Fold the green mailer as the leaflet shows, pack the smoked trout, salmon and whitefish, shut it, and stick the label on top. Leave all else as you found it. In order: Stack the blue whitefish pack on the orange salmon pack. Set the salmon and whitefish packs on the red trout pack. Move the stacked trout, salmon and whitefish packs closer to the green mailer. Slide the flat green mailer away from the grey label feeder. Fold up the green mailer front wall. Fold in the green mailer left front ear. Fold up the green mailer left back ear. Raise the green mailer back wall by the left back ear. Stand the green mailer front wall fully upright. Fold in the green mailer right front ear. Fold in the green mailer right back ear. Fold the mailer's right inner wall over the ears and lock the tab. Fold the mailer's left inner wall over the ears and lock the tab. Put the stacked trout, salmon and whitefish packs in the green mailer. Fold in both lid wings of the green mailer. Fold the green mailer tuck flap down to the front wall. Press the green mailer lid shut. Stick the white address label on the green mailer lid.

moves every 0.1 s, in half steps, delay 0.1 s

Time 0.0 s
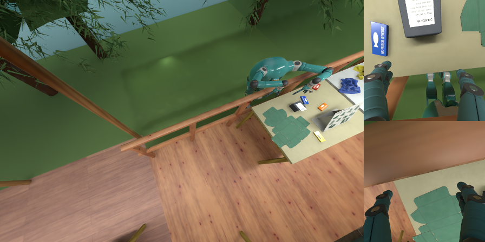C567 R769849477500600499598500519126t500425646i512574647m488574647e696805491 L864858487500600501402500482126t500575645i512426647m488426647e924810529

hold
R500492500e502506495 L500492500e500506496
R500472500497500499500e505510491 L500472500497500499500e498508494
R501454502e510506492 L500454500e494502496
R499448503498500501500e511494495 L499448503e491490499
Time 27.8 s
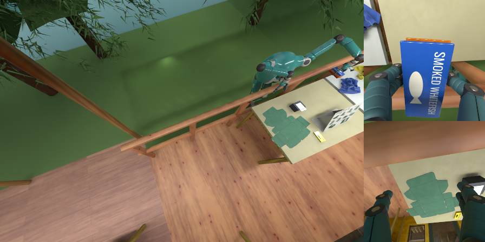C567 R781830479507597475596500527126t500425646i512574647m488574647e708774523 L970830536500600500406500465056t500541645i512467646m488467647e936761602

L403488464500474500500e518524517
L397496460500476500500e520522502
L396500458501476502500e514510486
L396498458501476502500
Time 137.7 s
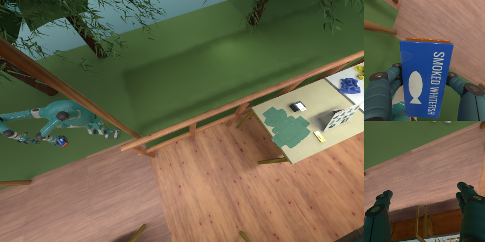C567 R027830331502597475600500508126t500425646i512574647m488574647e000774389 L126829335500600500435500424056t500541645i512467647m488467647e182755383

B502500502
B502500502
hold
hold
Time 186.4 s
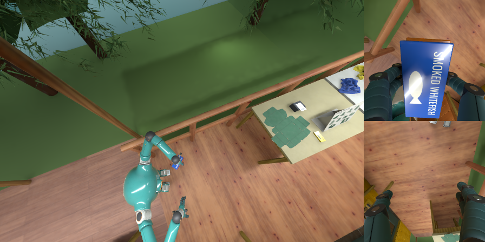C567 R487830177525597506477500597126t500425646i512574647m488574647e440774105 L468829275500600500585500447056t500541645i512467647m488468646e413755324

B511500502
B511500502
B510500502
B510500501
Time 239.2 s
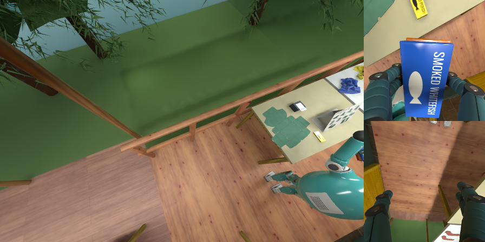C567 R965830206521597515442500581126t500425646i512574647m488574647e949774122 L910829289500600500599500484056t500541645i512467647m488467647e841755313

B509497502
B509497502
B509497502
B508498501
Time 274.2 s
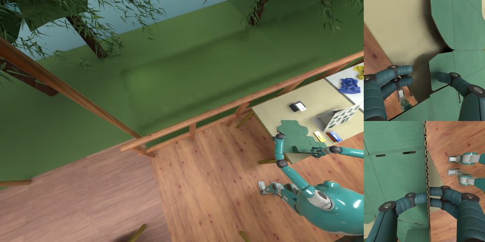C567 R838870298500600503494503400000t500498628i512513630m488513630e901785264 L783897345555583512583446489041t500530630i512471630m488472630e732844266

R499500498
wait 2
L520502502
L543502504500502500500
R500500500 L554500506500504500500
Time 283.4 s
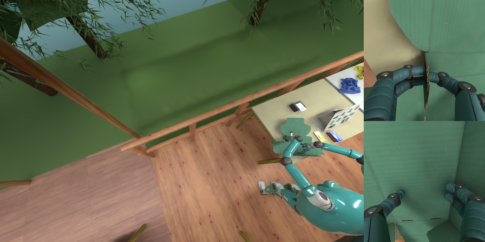C567 R827897314488599500494500400080t500451646i512549647m488548646e889810271 L801891343523592533597480487000t500511629i512495629m488495632e734839269

Ri500489501 L507502475532492493500m500511491
Rt500499500 L508506473530490494500
Ri500489501 L510508472530488494500
L511514469526484496500
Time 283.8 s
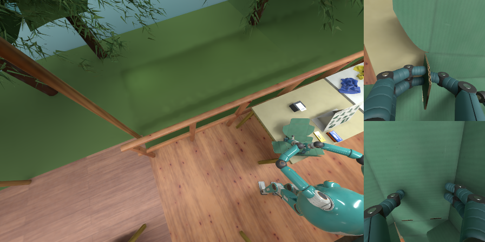C567 R827897314488599500494500400080t500450646i512549646m488548646e889810271 L801889340523580556597480489000t500511629i512495629m488494631e726845264

Ri500489501 L512520467522480495500i500508497m500513491
L516528461506474498500
L517538456488472498500
Ri500489502 L516546455477476497500t500488492i500506497m500515489
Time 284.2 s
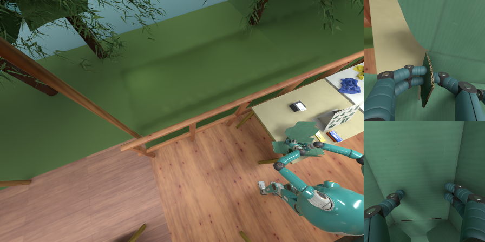C567 R827897313488599500494500400081t500450645i512548646m488548646e889811271 L803890334513571569598480502000t500512629i512496629m488492632e729851261

Rt500501501 L511550459474480495500
L505540476481488497500
hold
hold
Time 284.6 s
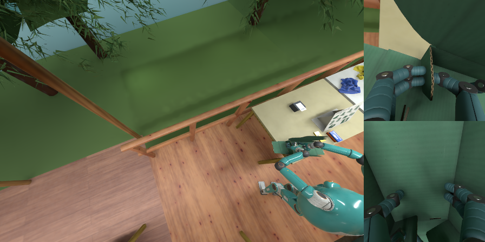C567 R827897313488599500494499400081t500450646i512548647m488548646e889811271 L804895327507579561596479516000t500511628i512495629m488494631e732854262

hold
R503484501t500508496i500489495m500491494
R509442501t500512490i500487490m500488489
R526406500507500501500t500511490i500489484m500486485 Li500509496m500511494
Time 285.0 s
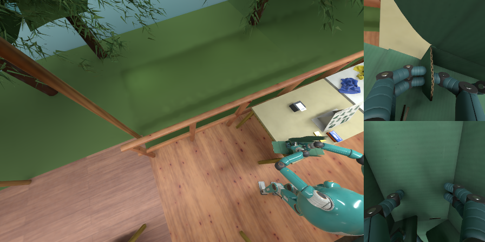C567 R827894313489599500494499400069t500454644i512539645m488543644e891807271 L804895327507579561596479516000t500512628i512495629m488494630e732854262

R549408487512500497500t500510488i500492488m500488489e558418478
R552434457518500497500t500510491i500497493m500496494e567416468 L501518497
R544464428524500496500i500498498m500497498
R533486406531500496500i500498500m500498500
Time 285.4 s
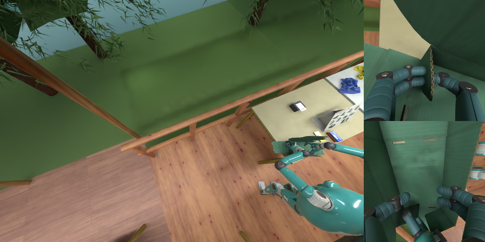C567 R836877307490599511494511401043t500469630i512530631m488530631e904789265 L804895327507579561596479516000t500511628i512495629m488494631e732853262

R526504396532500498500t500500505i500495499m500495499
R519526414526500500500t500492507i500498500m500498500
R515548448519500499500t500501500
R510568487510502498500t500503496
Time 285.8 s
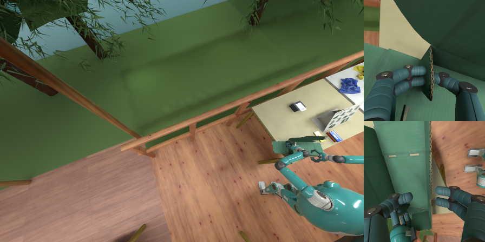C567 R842881288492594534495534406043t500467634i512527631m488527630e909785261 L804895327507579561596479516000t500511628i512495629m488494631e732854262

R503576518e488552522
R502554521e489536515 Le502512495
R499522509e496514506
Re501502502
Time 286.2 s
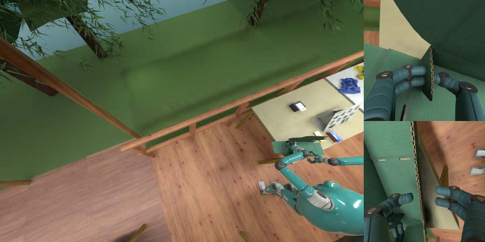C567 R843891291492593535494535407038t500472629i512527631m488527630e908792264 L804895327507579560596479516000t500511628i512495629m488494631e732854262

hold
R501502502
hold
hold
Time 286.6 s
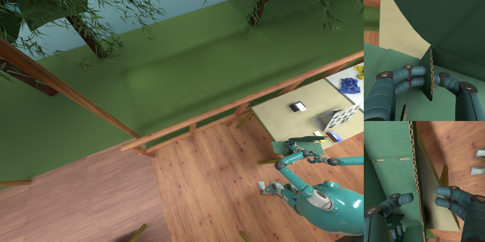C567 R843891291492593535494535407038t500472629i512527631m488527630e907792264 L804895327507579561596479516000t500511628i512495629m488494631e732854262

hold
R499502503
hold
R501502502
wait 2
Rt500505500i500495500m500495500
R499502503498498501500
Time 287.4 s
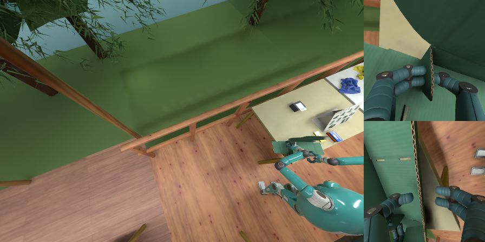C567 R843891291492593535494535407038t500472629i512527631m488527630e907792264 L804895327507579561596479516000t500511628i512495629m488494631e732854262

Ri500495500m500495500
R501502502498500501500t500503500i500495500m500495500
R501502502i500495500m500495500
Rt500502500i500495500m500495500
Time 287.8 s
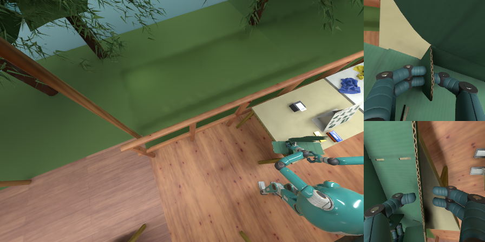C567 R843891291491593534495534406026t500477630i512521631m488521630e908792264 L804895327507579561596479516000t500511628i512495629m488494631e732854262

R499500503498500501500t500503500i500495500m500495500
Rt500504500i500495500m500495500
R502500504t500504500i500495500m500495500
R502502504497500499500t500504500i500495500m500495500
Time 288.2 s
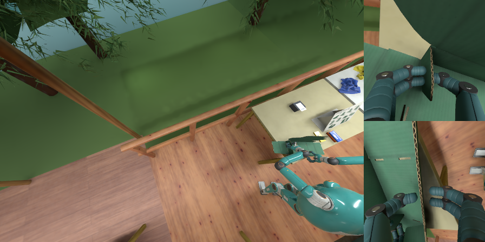C567 R842891292491594534495533406017t500480630i512515631m488515630e908792264 L804895327507579561596479516000t500511628i512495629m488494631e732854262

Rt500504500i500495500m500495500
Rt500504500i500495500m500495500
R501500502t500504500i500495500m500495500
Rt500505500i500495500m500495500
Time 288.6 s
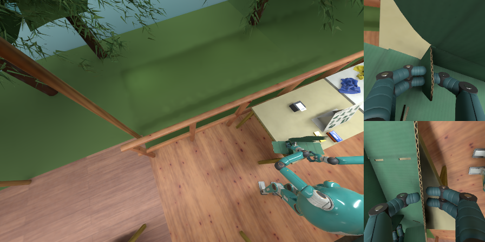C567 R843891292491594533495532406006t500485630i512509631m488509631e908792264 L804895327507579561596479516000t500511628i512495629m488494631e732854262

Rt500505500i500495500m500495500
Rt500505500
R501502502498500501500t500502498i500498499m500498499
R501502508486500502500t500507495i500495496m500495496 L501518497500500500500
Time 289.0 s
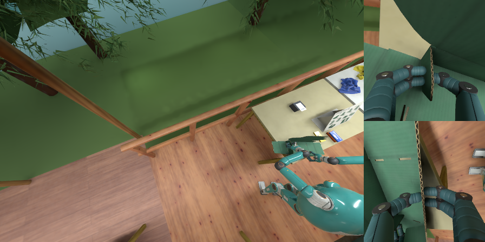C567 R843891292491594533495532406000t500489631i512506631m488506631e908792264 L804895327507579561596479516000t500511628i512495629m488494631e732854262

R502502516474500500500t500511491i500491493m500491493 L501518497503500501500
R502500521468500500500t500512491i500490493m500490493 L502518499503498501500
R501500519467500503500t500512492i500490494m500490494 L502518499504498500500
R501502519467500503500i500490495 L502518499516496502500
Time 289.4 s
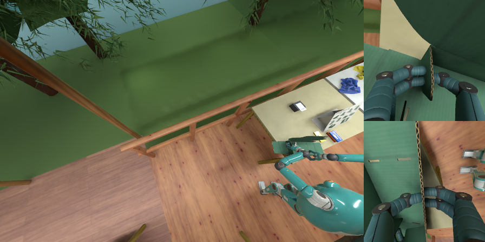C567 R843891294491598515494514401000t500490629i512505630m488505629e907793264 L804895327506577563597480517000t500511628i512495629m488494630e733855261

R501502517470500501500 L504520498526494505500e498486505
R500504511481500501500 L508520499525494503500e499432535
L507522497520496502500e509394555
R499504503498500501500 L506524498518496501500e532382558
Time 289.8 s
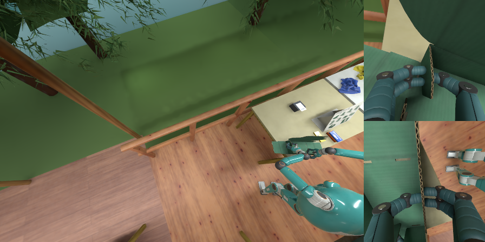C567 R843891296490599498494497400000t500490629i512505630m488505630e907797266 L805895328501566576596480517000t500512628i512495630m488494629e733842268

L505526496518496501500e561382555
L501526497519496503500e585390545
L500528500519496503500e598418533
L499526503516496502500e579454519
